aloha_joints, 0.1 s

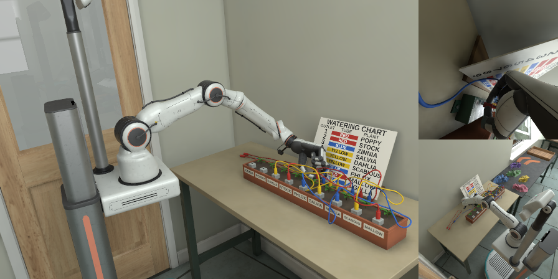R joints -3 69 62 123 -71 -103, 783 -189 852, -33 -73 -60, 91 -41 0, 0, tips 23 51 155, 26 79 158, 9 64 89, -14 61 80, -31 59 73. Torso joints 589. Base. Camera -164 -1283 1558, 36 87 -33, 90 -41 -10
[-0.058, 1.204, 1.083, 2.153, -1.234, -1.795, 0.00, 0.023, 0.051, 0.155, 0.026, 0.079, 0.158, 0.009, 0.064, 0.089, -0.014, 0.061, 0.080, -0.031, 0.059, 0.073, 0.589, 0.000, 0.000, 0.000]

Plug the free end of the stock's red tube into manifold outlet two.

[-0.061, 1.210, 1.079, 2.153, -1.232, -1.793, 0.00, 0.028, 0.077, 0.141, 0.032, 0.054, 0.141, 0.009, 0.063, 0.091, -0.014, 0.061, 0.080, -0.031, 0.059, 0.073, 0.589, 0.000, 0.000, 0.000]
